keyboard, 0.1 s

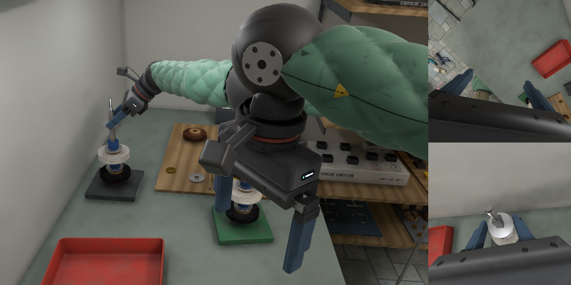R -282 525 1075, -70 71 -7, -10 0 100, 55. L 67 302 349, 0 100 0, -61 0 79, 110. Base. Camera 777, 3 48 88, 100 -6 0

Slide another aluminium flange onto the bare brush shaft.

R> f12 x10
